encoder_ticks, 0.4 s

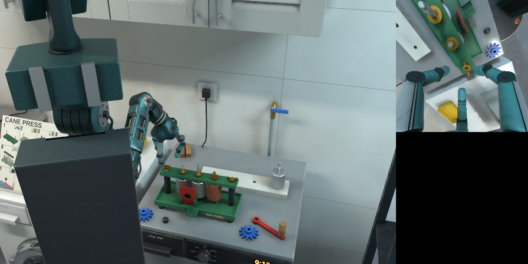R joints 23 21 103 -37 -102 -130, 444 -222 1045, 0 0 -100, -3 100 0, 55, tips 0 -36 152, 31 18 152, -31 18 152. Torso joints 828. Base. Camera -782 -109 1929, 83 -16 -54, -20 -98 -2
2306,2289,3224,1628,885,574,55,0,-36,152,31,18,152,-31,18,152,828,0,0,2048

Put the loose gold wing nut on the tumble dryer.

2307,2270,3255,1626,873,564,57,0,-36,152,32,18,152,-32,18,152,828,0,0,2048
